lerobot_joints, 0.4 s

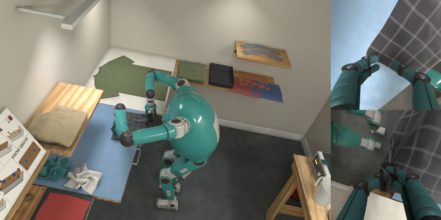R joints 87 57 -63 142 87 -94 82, 285 -121 829, -11 0 -99, 93 35 -10, 0, tips 0 -2 145, 12 7 147, -12 1 147. L joints 101 60 -72 110 -90 86 -72, 472 132 855, 0 -1 -100, -81 -58 0, 28, tips 0 23 145, 12 -23 147, -12 -22 147. Torso joints 402. Base. Camera 124 1560 2351, 3 -77 -64, -98 -14 13
{"right_j1.pos": 86.6, "right_j2.pos": 57.4, "right_j3.pos": -63.2, "right_j4.pos": 141.5, "right_j5.pos": 86.7, "right_j6.pos": -94.2, "right_j7.pos": 81.6, "right_grip.pos": 0, "right_thumb_x.pos": 0.0, "right_thumb_y.pos": -2.2, "right_thumb_z.pos": 144.9, "right_index_x.pos": 11.5, "right_index_y.pos": 6.6, "right_index_z.pos": 146.9, "right_middle_x.pos": -11.5, "right_middle_y.pos": 0.9, "right_middle_z.pos": 146.9, "left_j1.pos": 101.4, "left_j2.pos": 60.2, "left_j3.pos": -72.3, "left_j4.pos": 110.1, "left_j5.pos": -90.2, "left_j6.pos": 86.5, "left_j7.pos": -71.7, "left_grip.pos": 22, "left_thumb_x.pos": 0.0, "left_thumb_y.pos": 23.0, "left_thumb_z.pos": 145.3, "left_index_x.pos": 11.5, "left_index_y.pos": -22.6, "left_index_z.pos": 146.5, "left_middle_x.pos": -11.5, "left_middle_y.pos": -21.9, "left_middle_z.pos": 146.7, "t1.pos": 401.8, "forward.pos": 0.0, "left.pos": 0.0, "turn_left.pos": 0.0}

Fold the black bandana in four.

{"right_j1.pos": 86.6, "right_j2.pos": 57.5, "right_j3.pos": -63.1, "right_j4.pos": 141.5, "right_j5.pos": 86.7, "right_j6.pos": -94.1, "right_j7.pos": 81.6, "right_grip.pos": 0, "right_thumb_x.pos": 0.0, "right_thumb_y.pos": 19.8, "right_thumb_z.pos": 131.4, "right_index_x.pos": 11.5, "right_index_y.pos": -12.2, "right_index_z.pos": 137.6, "right_middle_x.pos": -11.5, "right_middle_y.pos": -16.5, "right_middle_z.pos": 136.8, "left_j1.pos": 100.6, "left_j2.pos": 56.1, "left_j3.pos": -73.2, "left_j4.pos": 101.2, "left_j5.pos": -92.1, "left_j6.pos": 85.4, "left_j7.pos": -68.3, "left_grip.pos": 22, "left_thumb_x.pos": 0.0, "left_thumb_y.pos": 23.4, "left_thumb_z.pos": 145.3, "left_index_x.pos": 11.5, "left_index_y.pos": -22.5, "left_index_z.pos": 146.6, "left_middle_x.pos": -11.5, "left_middle_y.pos": -22.1, "left_middle_z.pos": 146.8, "t1.pos": 401.8, "forward.pos": 0.0, "left.pos": 0.0, "turn_left.pos": 0.0}
